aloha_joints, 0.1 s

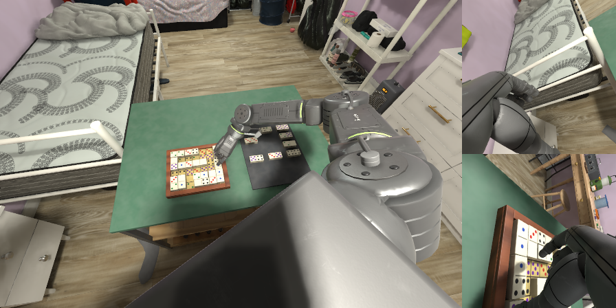R joints 50 58 -81 86 118 -53 -123, 453 -235 797, 33 19 -93, -50 86 0, 45, tips 12 0 104, 13 79 105, 6 36 62, -8 33 55, -18 33 50. L joints -55 89 75 126 80 -76 36, 434 364 1135, 0 0 -100, -100 0 0, 81, tips 13 10 103, 18 -89 104, 3 -90 105, -11 -90 102, -24 -88 86. Torso joints 760. Base. Head -35 57. Camera 111 -39 1417, 45 -31 -84, -57 -82 0
[-0.965, 1.551, 1.303, 2.191, 1.390, -1.320, 0.623, 1.00, 0.013, 0.010, 0.103, 0.018, -0.089, 0.104, 0.003, -0.090, 0.105, -0.011, -0.090, 0.102, -0.024, -0.088, 0.086, 0.871, 1.008, -1.406, 1.496, 2.058, -0.925, -2.152, 0.56, 0.012, 0.000, 0.104, 0.013, 0.079, 0.105, 0.006, 0.036, 0.062, -0.008, 0.033, 0.055, -0.018, 0.033, 0.050, 0.760, 0.000, 0.000, 0.000, -0.605, 0.993]

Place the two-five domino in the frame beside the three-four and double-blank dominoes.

[-0.964, 1.553, 1.304, 2.189, 1.391, -1.322, 0.623, 1.00, 0.013, 0.010, 0.103, 0.018, -0.089, 0.104, 0.003, -0.090, 0.105, -0.011, -0.090, 0.102, -0.024, -0.088, 0.086, 0.777, 1.171, -1.357, 1.479, 2.196, -0.840, -2.208, 0.56, 0.012, -0.001, 0.104, 0.013, 0.079, 0.105, 0.006, 0.037, 0.061, -0.008, 0.034, 0.055, -0.018, 0.033, 0.050, 0.759, 0.000, 0.000, 0.000, -0.605, 0.992]
